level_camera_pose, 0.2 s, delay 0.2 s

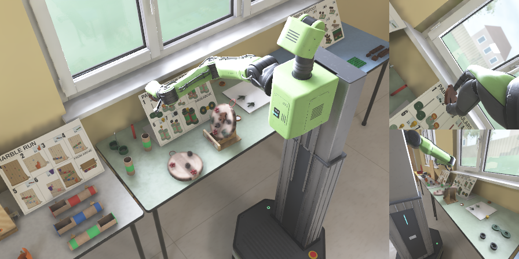R -256 1141 1396, -3 84 53, -70 -40 60, 23, tips 14 20 124, 15 71 125, 7 45 63, -10 43 56. Base. Camera 1480, -4 70 71, 100 6 0
R436785599497584553430460560023t500500500i500500500m500500500r500500500 B500500500

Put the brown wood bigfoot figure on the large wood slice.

R436797598506592539444471577008t501509498i502492499r500500501
